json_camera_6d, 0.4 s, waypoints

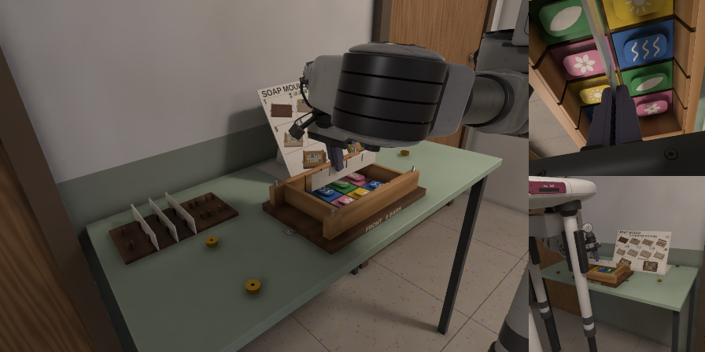R 176 -27 772, 26 79 55, -60 -31 74, 2. Base. Camera 445, -7 -90 -44
{"arm": {"position": [0.176, -0.027, 0.772], "rotation": [-0.758, 0.523, -0.390, -0.597, -0.314, 0.738], "gripper": 0.002}, "base": [0.000, 0.000, 0.000]}

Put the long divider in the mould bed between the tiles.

{"arm": {"position": [0.176, -0.018, 0.778], "rotation": [-0.757, 0.524, -0.390, -0.597, -0.314, 0.738], "gripper": 0.000}, "base": [0.000, 0.000, 0.000]}
